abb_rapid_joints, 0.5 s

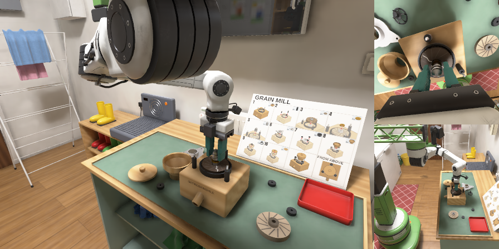R joints -78 82 106 122 -74 -80 139, 666 96 166, 0 0 -100, -9 -100 0, 34. Torso joints 427. Camera 149 -194 516, 73 57 -38, 61 -79 -3
MoveAbsJ [-77.8,82.0,106.3,122.0,-73.6,-80.0,138.5], vmax, fine, tool0;
g_MoveTo 34.2;
Set_torso [427.3];

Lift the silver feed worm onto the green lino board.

MoveAbsJ [-77.9,81.7,106.1,122.0,-73.4,-80.3,140.7], vmax, fine, tool0;
g_MoveTo 16.2;
